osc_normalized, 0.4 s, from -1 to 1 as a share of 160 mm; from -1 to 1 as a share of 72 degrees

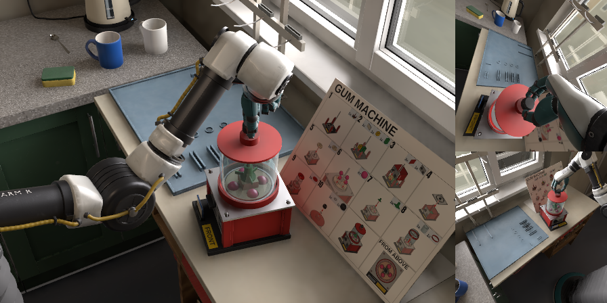R 636 -235 284, -1 2 -100, 70 71 1, 26, tips 15 23 124, 24 66 125, 6 63 126, -10 40 66, -21 39 59. Base. Camera 17 -832 969, 51 55 -66, 73 -68 0

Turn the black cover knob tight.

[-0.001, -0.002, -0.005, -0.002, 0.003, -0.139, 0.83, 0.005, 0.074, -0.016, -0.003, -0.051, -0.012, 0.000, -0.032, -0.017, 0.000, 0.000, -0.029, 0.004, 0.003, -0.024, 0.000, 0.000, 0.000]
